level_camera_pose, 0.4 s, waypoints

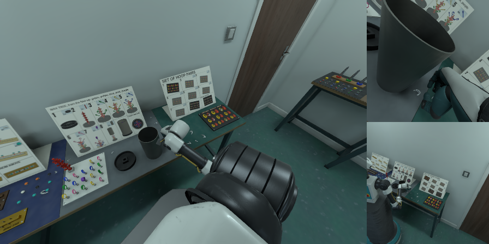R -93 622 420, 0 100 1, -64 0 77, 4, tips 18 33 107, 18 61 108, 6 43 74, -10 40 66, -21 39 60. Base. Head -48 47. Camera 664, 0 74 68, 100 0 0
R477656355500600501436500577004t500500500i500500500m500500500r500500500l500500500 B500500500 E500500

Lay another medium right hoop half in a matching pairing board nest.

R474658353500600500431500572004r500500499
